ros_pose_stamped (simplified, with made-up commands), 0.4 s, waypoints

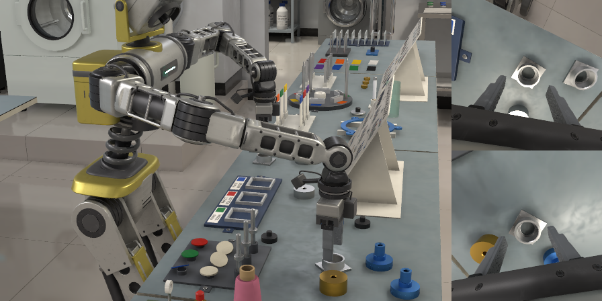R 578 -304 871, 0 1 -100, 11 99 1, 68. L 282 316 893, 0 0 -100, -20 98 0, 68. Base. Camera 768 -1701 1567, -27 91 -32, 96 28 -2
right_pose: {position: {x: 0.5784, y: -0.3041, z: 0.8709}, orientation: {x: -0.053, y: -0.999, z: -0.003, w: 0.002}}
right_gripper: {position: 0.0683}
left_pose: {position: {x: 0.2821, y: 0.3156, z: 0.8926}, orientation: {x: 0.101, y: -0.995, z: 0.001, w: 0.001}}
left_gripper: {position: 0.0683}
base: {forward: 0.0000, left: 0.0000, turn_left: 0.000}

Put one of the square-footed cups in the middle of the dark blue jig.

right_pose: {position: {x: 0.5784, y: -0.3044, z: 0.8711}, orientation: {x: -0.053, y: -0.999, z: -0.003, w: 0.002}}
left_pose: {position: {x: 0.2809, y: 0.3177, z: 0.8444}, orientation: {x: 0.103, y: -0.995, z: 0.001, w: 0.000}}
